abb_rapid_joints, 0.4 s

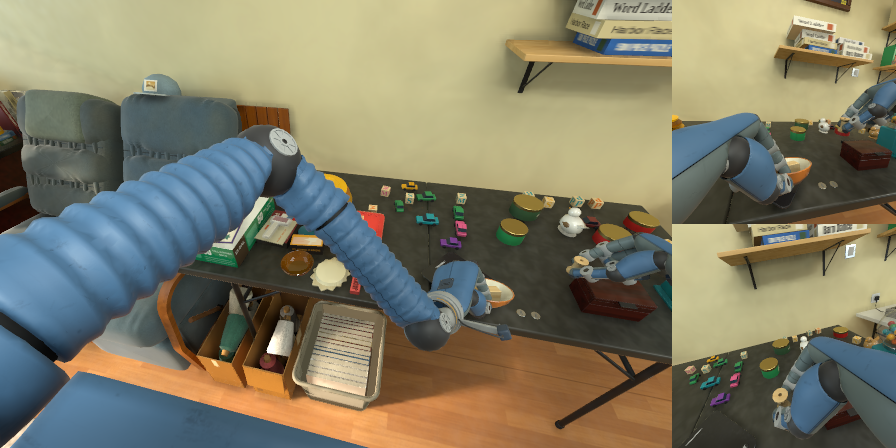R joints 123 29 -19 100 -62 43 76, 718 -502 189, 29 58 -76, 89 -45 0, 11, tips 26 49 197, 29 99 200, 11 73 101, -19 69 90. L joints 88 -7 47 96 3 64 -11, 617 -273 109, 25 -61 -75, -96 -7 -27, 0, tips 27 -64 197, 31 -88 200, 11 -72 101, -19 -69 90. Torso joints 322. Camera 105 12 764, 74 17 -66, 21 -98 -1
T_ROB_R: MoveAbsJ [123.4,28.7,-19.0,100.3,-62.1,43.1,75.8], vmax, fine, tool0;
T_ROB_R: g_MoveTo 10.7;
T_ROB_R: Set_thumb [26.3,49.2,197.4];
T_ROB_R: Set_index [28.7,99.0,199.7];
T_ROB_R: Set_middle [11.3,72.6,100.7];
T_ROB_R: Set_ring [-19.2,69.2,90.1];
T_ROB_L: MoveAbsJ [88.3,-7.0,46.7,96.2,3.3,64.1,-10.5], vmax, fine, tool0;
T_ROB_L: g_MoveTo 0.0;
T_ROB_L: Set_thumb [26.7,-64.1,197.0];
T_ROB_L: Set_index [31.0,-87.5,200.0];
T_ROB_L: Set_middle [10.9,-72.0,101.0];
T_ROB_L: Set_ring [-18.6,-68.7,89.8];
Set_torso [321.7];

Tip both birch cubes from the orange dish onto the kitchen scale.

T_ROB_R: MoveAbsJ [123.4,28.7,-19.0,100.3,-62.3,43.1,75.9], vmax, fine, tool0;
T_ROB_R: g_MoveTo 0.0;
T_ROB_R: Set_thumb [29.3,70.2,191.4];
T_ROB_R: Set_index [31.7,78.3,192.8];
T_ROB_R: Set_middle [11.2,72.6,100.7];
T_ROB_R: Set_ring [-19.2,68.8,90.2];
T_ROB_L: MoveAbsJ [88.3,-6.9,47.1,95.9,4.0,63.3,-10.3], vmax, fine, tool0;
T_ROB_L: Set_thumb [29.8,-82.4,190.5];
T_ROB_L: Set_index [34.1,-66.5,191.9];
T_ROB_L: Set_middle [10.8,-71.5,101.4];
T_ROB_L: Set_ring [-18.6,-68.7,89.7];
